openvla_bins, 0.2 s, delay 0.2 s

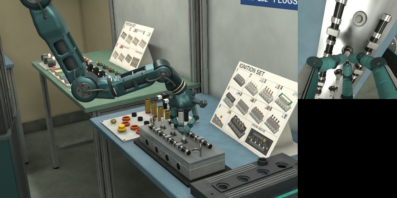R 125 112 1501, 6 94 33, -96 14 -25, 7, tips 0 -12 150, 10 6 151, -11 6 151. Base. Camera 715, -6 -94 -33

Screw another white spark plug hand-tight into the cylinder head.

128 128 128 122 46 101 11 128 128 128 127 128 128 128 128 128 128 128 128
